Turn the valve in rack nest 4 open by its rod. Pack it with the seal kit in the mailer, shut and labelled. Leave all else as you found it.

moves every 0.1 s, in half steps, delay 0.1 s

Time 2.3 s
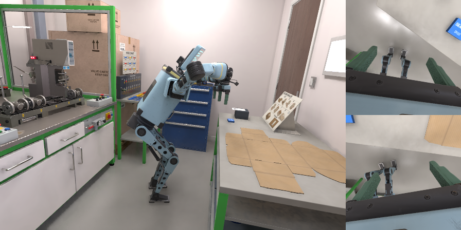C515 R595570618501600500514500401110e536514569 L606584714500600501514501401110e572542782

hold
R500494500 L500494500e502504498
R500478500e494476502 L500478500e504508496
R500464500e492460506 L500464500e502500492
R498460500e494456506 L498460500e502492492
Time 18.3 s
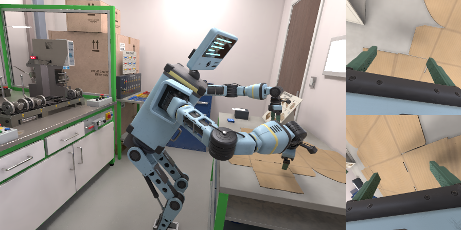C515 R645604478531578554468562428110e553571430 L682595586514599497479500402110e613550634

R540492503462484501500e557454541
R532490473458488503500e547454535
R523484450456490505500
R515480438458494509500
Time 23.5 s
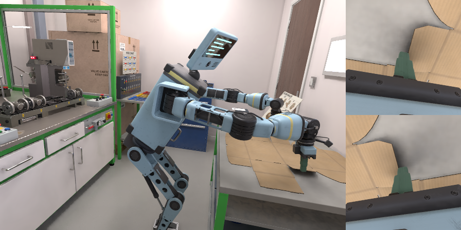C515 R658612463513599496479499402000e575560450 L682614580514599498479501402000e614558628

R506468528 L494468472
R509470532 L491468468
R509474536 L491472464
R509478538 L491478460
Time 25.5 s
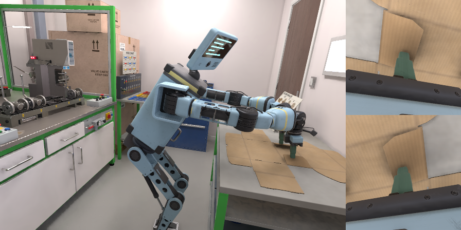C515 R665614498514599497479500402000e585559473 L675616544514599497478500402000e612560600

L500512498
R500510502 Le502494498
hold
hold
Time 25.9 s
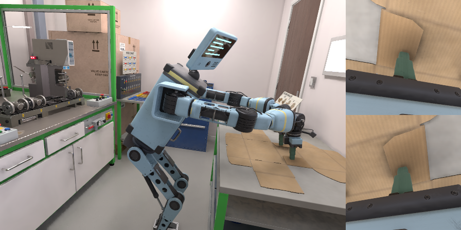C515 R666616498514599497479500402000e585560474 L675617544514599497478500402000e612560599

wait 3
R500506500 L500508500
R500492496 L500492502
R498474490 L502474508
R496450478 L504452520
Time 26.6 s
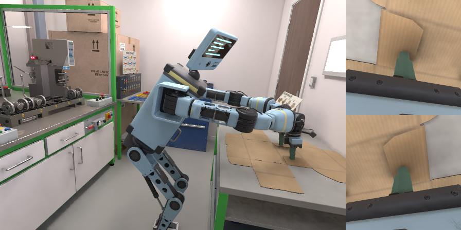C515 R665616498514599497479500402000e585560473 L675617544513599497478500402000e612559600

R493440470 L507440532
R491442460 L509440542
R489446456 L509446544
R485446462500498502500 L503448532502500502500
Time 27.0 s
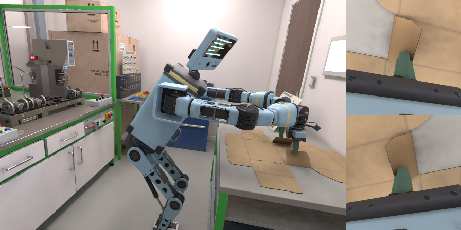C515 R664604492514599497479500402000e584555467 L676605551514599497478500402000e614554607

R478448476500494504500 L488450510502500506515
R458462495500484508500e483478464 L460466481502500514500
R438478509502476510500 L433490457504500522540
R424492515502470514500 L423512445506502524537
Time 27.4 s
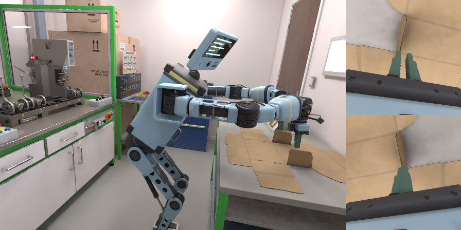C515 R659594487512599498485500401000e581550460 L673595553509600498479500402015e614549609

R420498519500466514500 L425532445506500520540
R416502525500462512500 L439554453502500512537
R415504530500458510500 L457566465500500504532e498532490
R411508536500454508500 L478572478
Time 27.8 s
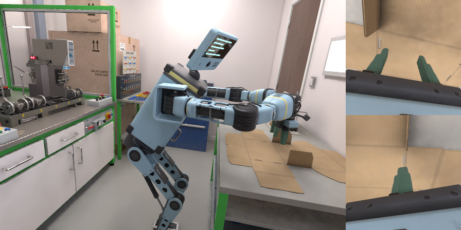C515 R642592490504600500510499400000e575551450 L657602542495600501478500402072e613554602

R409512542500448506500e475508468 L492568490
R407514546502444504500e478508472 L498558498
R405514548502442502500e482510478 L500542500
R405514548500444502500 L500530500
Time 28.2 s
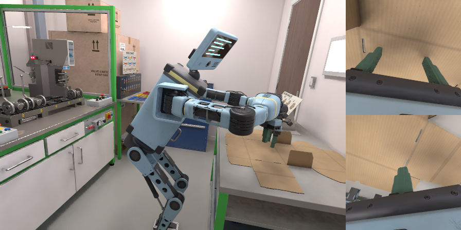C515 R622594498500600500546500411000e570553443 L654616539495600501478500402090e612560601

R407514546500444502500 L500524500
R407514546502444502500 L502518500
R405516548502444502500 L502522502
R407516548500444502500e506508508
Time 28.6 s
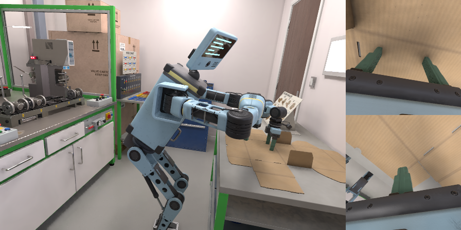C515 R602597508501600500578499437000e567556440 L654619539495600501478500402090e612562600

R413514544500446502500e510504512
R431510535502456502500
R450508525502468502500
R476506514500482502500
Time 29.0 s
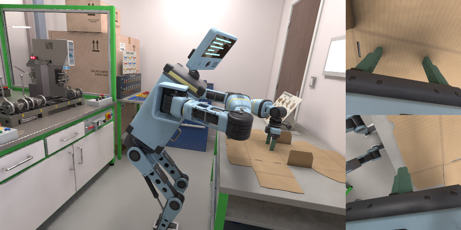C515 R583600517501600500596499471000e569558442 L654619539496600501478500402090e612562600

R494504506500494502500
hold
hold
hold
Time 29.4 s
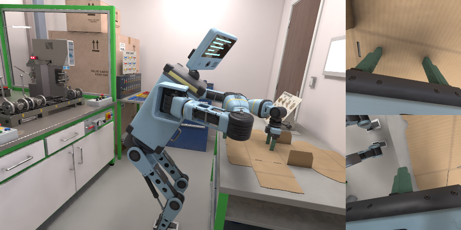C515 R579600519500600500598500479000e570558443 L654619539496600501478500402090e612562600

hold
R506500500
R508500500
hold
hold
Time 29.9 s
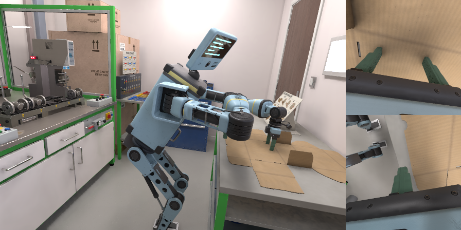C515 R580600519500600500598500479000e570558443 L654619539496600501478500402090e612562600

hold
R502518500
R504534498
R504552498
R504562498
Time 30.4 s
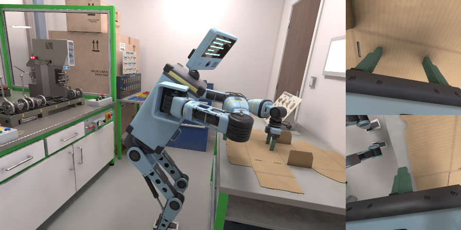C515 R580604519500600500598500479000e569560443 L654619539496600501478500402090e612562600

R502560500
R502546500
R504534500
R504526500
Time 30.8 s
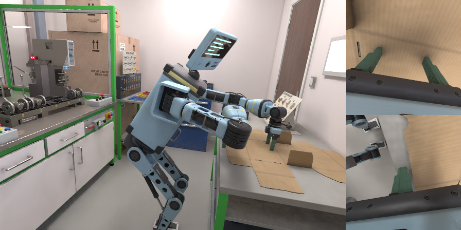C515 R580615519500600500598500479000e568567443 L654619539496600501478500402090e612562600

R502518500
R502510498
hold
hold
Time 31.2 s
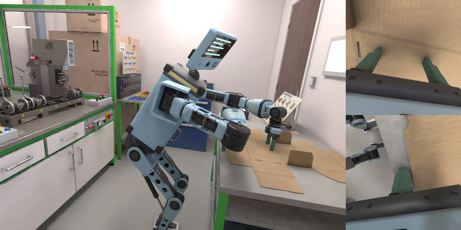C515 R580619519500600500598500479000e567569443 L654619539496600501478500402090e612562600

hold
R504502498
R506502498
R512502496
R518502496
R520502496
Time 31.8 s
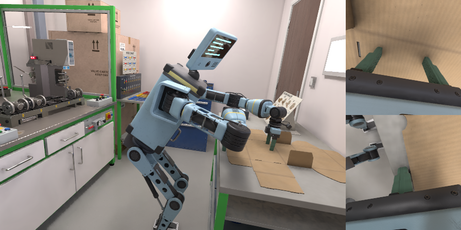C515 R581619519500600500598500479000e567569443 L654619539496600501478500402090e612563600

R518502496
R516502496
R518500496 L500522500
R516498498
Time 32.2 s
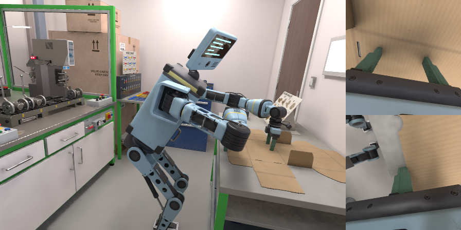C515 R583619518499600500598501479000e567569442 L654619539496600501478500402090e612562600

R514496500
R512490502
R512486502e504484500
R514482502
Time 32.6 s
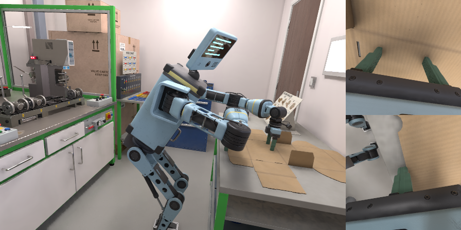C515 R583618518498600500598502479000e567569442 L655619539497600501479500402090e612562600

R514480500
R516474500
R518468500
R522464500
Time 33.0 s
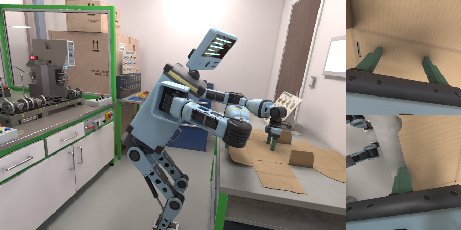C515 R584613517498600499598502479000e568566442 L655619539497600501479500402090e612562600

R526460500
R532454497
R538452495
R546454495
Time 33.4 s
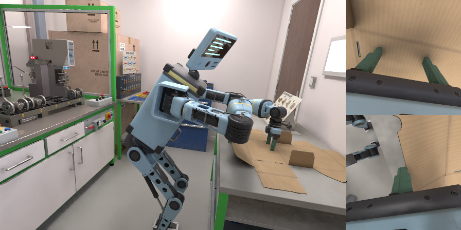C515 R587605517498600499598502479000e569561443 L655619539497600501479500402090e612562600

R552458493
R556464493
R558472491
R560480491
